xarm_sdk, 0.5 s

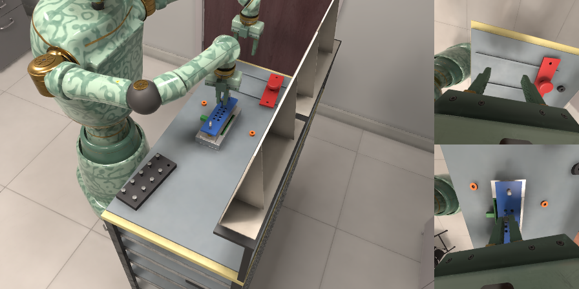R 521 34 123, 0 0 -100, 98 20 0, 12. L 484 332 129, -1 -1 -100, 100 -1 -1, 65. Base. Camera 845 -808 984, -23 59 -77, 91 41 4
right.set_servo_cartesian([520.6, 34.3, 123.5, 179.9, 0.0, 101.4])
right.set_gripper_position(91)
left.set_servo_cartesian([484.3, 332.4, 128.7, -179.7, 0.5, 89.4])
left.set_gripper_position(505)
base.move(0.0, 0.0, 0.0)

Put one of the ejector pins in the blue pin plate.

right.set_servo_cartesian([518.9, 35.5, 115.9, 179.7, -0.5, 101.3])
right.set_gripper_position(69)
left.set_servo_cartesian([484.3, 332.3, 128.8, -179.7, 0.5, 89.4])
